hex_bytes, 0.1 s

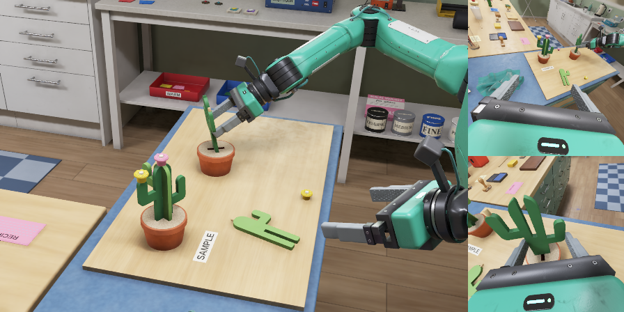R -30 618 1222, -80 58 -17, -21 0 98, 78. L 185 449 628, -64 45 63, 70 -1 72, 110. Base. Camera 750, 1 50 87, 100 -3 0

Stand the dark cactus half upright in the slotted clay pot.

7D78037E2800897803623802804800800800800000800800800
